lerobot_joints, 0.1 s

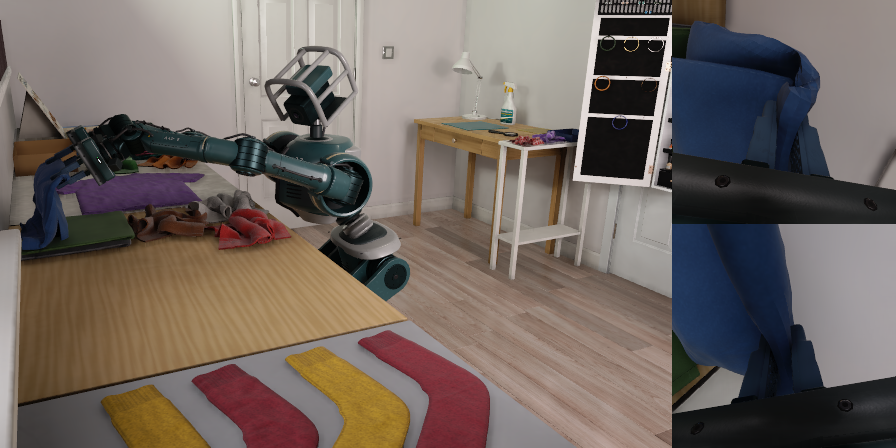R joints 99 9 -75 49 42 -59 -44, 772 -85 984, 91 0 -42, 42 1 91, 13. L joints 113 11 -106 52 64 -49 -36, 768 102 980, 90 3 -43, 43 -6 90, 12. Torso joints 146. Base. Camera 806 1706 1337, -42 -85 -30, -90 44 1
{"right_j1.pos": 99.3, "right_j2.pos": 8.6, "right_j3.pos": -74.6, "right_j4.pos": 48.9, "right_j5.pos": 42.2, "right_j6.pos": -58.8, "right_j7.pos": -44.2, "right_grip.pos": 12, "left_j1.pos": 112.8, "left_j2.pos": 11.2, "left_j3.pos": -106.4, "left_j4.pos": 52.3, "left_j5.pos": 64.0, "left_j6.pos": -49.5, "left_j7.pos": -35.7, "left_grip.pos": 11, "t1.pos": 146.4, "forward.pos": 0.0, "left.pos": 0.0, "turn_left.pos": 0.0}

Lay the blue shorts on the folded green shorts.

{"right_j1.pos": 98.8, "right_j2.pos": 10.0, "right_j3.pos": -74.3, "right_j4.pos": 52.2, "right_j5.pos": 43.1, "right_j6.pos": -62.2, "right_j7.pos": -43.3, "right_grip.pos": 7, "left_j1.pos": 114.0, "left_j2.pos": 12.7, "left_j3.pos": -107.7, "left_j4.pos": 55.8, "left_j5.pos": 66.5, "left_j6.pos": -50.9, "left_j7.pos": -35.0, "left_grip.pos": 6, "t1.pos": 144.8, "forward.pos": -0.1, "left.pos": 0.1, "turn_left.pos": 0.0}
